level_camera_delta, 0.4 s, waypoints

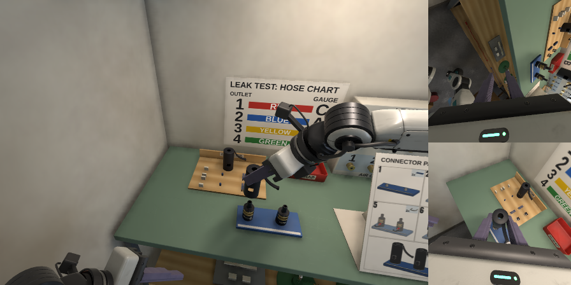R 108 367 384, -39 81 43, 75 1 66, 41. L -91 506 182, 53 78 34, 32 -55 77, 35. Base. Camera 553, 0 56 83, 100 0 0

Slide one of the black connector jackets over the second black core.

R500511495500477500490 L500500500 B500500500
